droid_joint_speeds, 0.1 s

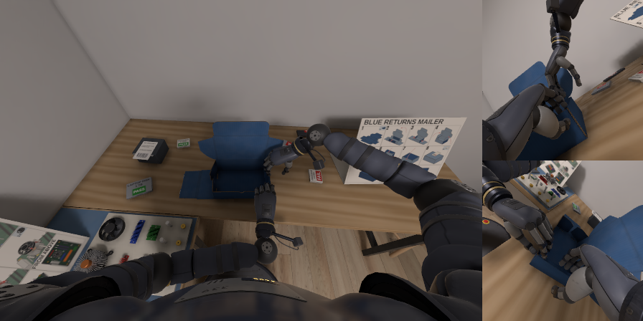R joints 55 47 -68 94 95 -63 -54, 491 -151 109, 0 -1 -100, 0 100 -1, 44, tips 15 17 125, 21 77 125, 4 77 125, -13 77 122, -27 79 109. L joints 14 4 -82 90 -73 -75 91, 421 -113 70, 77 -9 -63, -63 6 -77, 20, tips 14 -32 123, 21 -71 126, 4 -62 124, -13 -59 122, -28 -61 110. Torso joints 760. Base. Head -1 52. Camera 123 -1 665, 61 -1 -79, -1 -100 0

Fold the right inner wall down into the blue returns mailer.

[0.00, 0.00, 0.00, 0.00, 0.00, 0.00, 0.00, 0.54, 0.000, 0.000, 0.000, 0.000, 0.000, 0.000, 0.000, 0.000, 0.000, 0.000, 0.000, 0.000, 0.000, 0.000, 0.000, 0.00, 0.00, 0.00, 0.00, 0.00, 0.00, 0.00, 0.95, 0.009, -0.035, -0.010, 0.000, 0.000, 0.000, 0.000, 0.000, 0.000, 0.000, 0.000, 0.000, 0.000, 0.000, 0.000, 0.000, 0.000, 0.000, 0.00, 0.00, 0.00]
